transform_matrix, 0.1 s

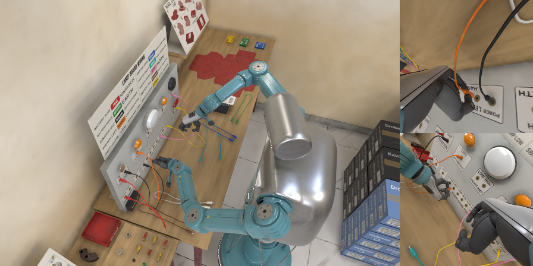R 506 -214 193, 1 1 -100, 95 30 1, 12, tips 18 28 106, 18 66 107, 6 44 74. L 648 -47 102, 100 -2 -3, 4 71 71, 1, tips 17 -35 106, 19 -56 109, 7 -45 63. Base. Camera 155 679 1329, 20 -61 -77, -95 -32 0
right matrix: -0.299 0.954 0.007 0.506 0.954 0.299 0.006 -0.214 0.003 0.008 -1.000 0.193; gripper: 0.012; thumb: 0.018 0.028 0.106; index: 0.018 0.066 0.107; middle: 0.006 0.044 0.074
left matrix: -0.009 0.041 0.999 0.648 0.707 0.707 -0.023 -0.047 -0.708 0.706 -0.035 0.102; gripper: 0.001; thumb: 0.017 -0.035 0.106; index: 0.019 -0.056 0.109; middle: 0.007 -0.045 0.063
base: 0.000 0.000 0.000

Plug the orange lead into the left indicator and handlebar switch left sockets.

right gripper: 0.013; index: 0.018 0.066 0.108
left matrix: -0.008 0.041 0.999 0.647 0.706 0.707 -0.023 -0.047 -0.708 0.706 -0.035 0.102; gripper: 0.000; thumb: 0.020 -0.053 0.096; index: 0.023 -0.036 0.093
